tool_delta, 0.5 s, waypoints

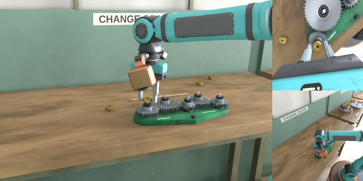R 45 328 952, 0 100 0, 92 0 -38, 40. Base. Camera 408, 1 30 95, 100 -2 0

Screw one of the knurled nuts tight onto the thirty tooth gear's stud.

R500500500499500381500 B500500500
